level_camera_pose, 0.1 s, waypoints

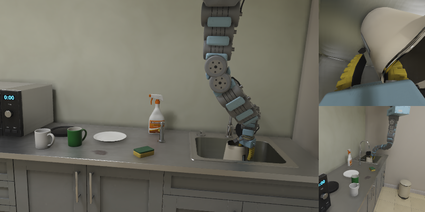R 539 568 1465, 8 97 25, -63 -14 77, 35. Base. Camera 1462, 1 19 98, 100 -4 0
R635642616508597525437486577035 B500500500

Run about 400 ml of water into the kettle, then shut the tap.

R635642616507596526437484576043
